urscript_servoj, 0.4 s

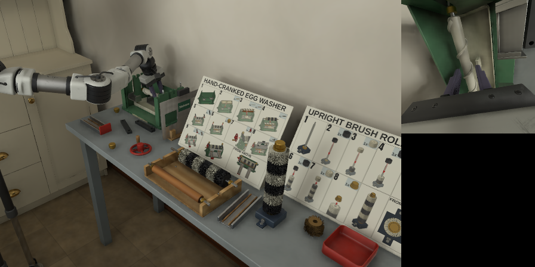R joints 17 78 -80 77 -113 82 123, 864 250 884, 26 13 -96, -86 -42 -29, 34. Torso joints 656. Base. Camera 572 -1267 1529, 27 83 -49, 95 -32 0
servoj([0.2896, 1.3603, -1.4032, 1.3416, -1.9732, 1.4291, 2.1437])
rq_move(177)
set_torso([0.656])
set_base([0.000, 0.000, 0.0000])

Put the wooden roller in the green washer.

servoj([0.4162, 1.4274, -1.3435, 1.5764, -1.9047, 1.5552, 2.2261])
set_base([0.000, 0.000, -0.0001])
